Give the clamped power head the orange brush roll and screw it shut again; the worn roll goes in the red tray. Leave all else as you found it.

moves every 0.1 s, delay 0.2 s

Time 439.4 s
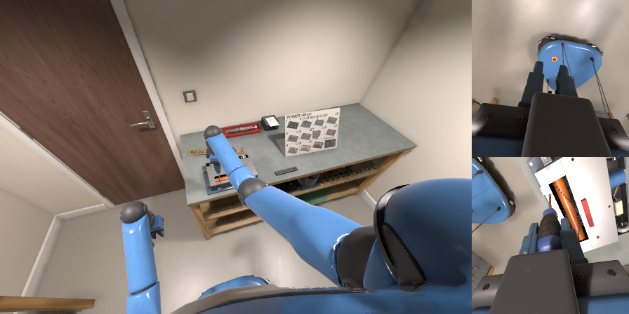C549 R476680388501600500521500598030e514623318 L417693306500600500596500527022e443655233 E484549

R501502500500558500500
R501502500500558500500
R501502500500558500500
R501502500500558500500
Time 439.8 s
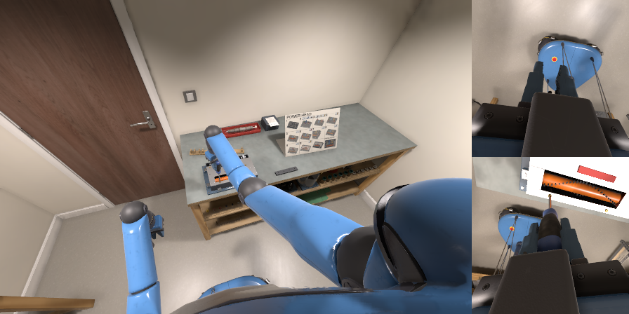C549 R476680388501600500588500547030e514622319 L417693306500600500596500527022e443655234 E484549

R501502500500558500500
R501502499500557500500
R501502499500558500500
R501502499500558500500
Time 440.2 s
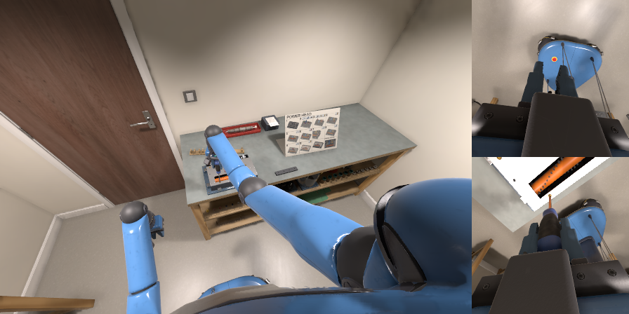C549 R476680388500600499593500464030e515622319 L417693306500600500596500528022e443655233 E484549

R501501499500558500500
R500501499500558500500
R500501499500558500500
R500501499500557500500
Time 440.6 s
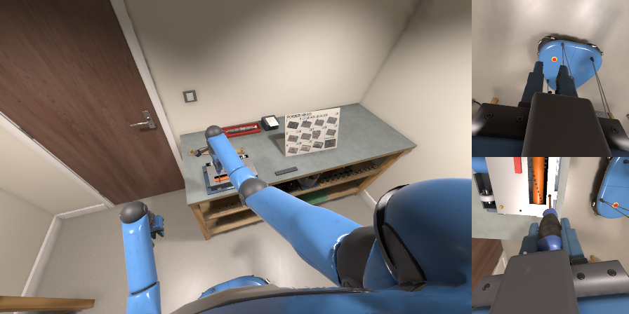C549 R476680388499600500532500405030e515623318 L417693306500600500596500527022e443655233 E484549

R500501499500557500500
R500501499500557500500
R500501500500553500500
R500501500500533500500
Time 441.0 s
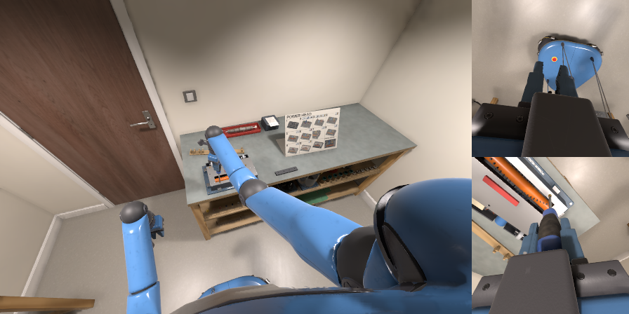C549 R476680388500600500448500415030e515624318 L417693306500600500596500527022e443655233 E484549

R500501500500511500500
hold
hold
R500497500500497500500
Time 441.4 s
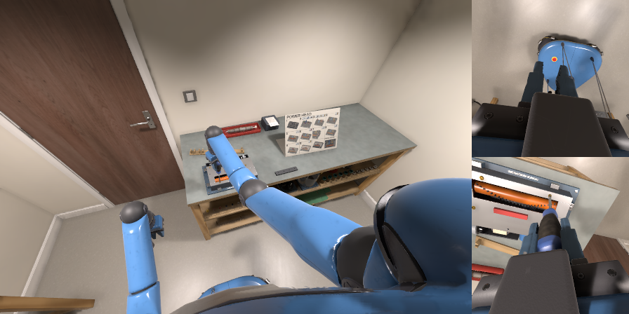C549 R476680388500600501425500434030e515624318 L417693306500600500596500527022e443655233 E484549

R500494500500491500500
R500494500500472500500
R500497500500453500500
R501499500500445500500
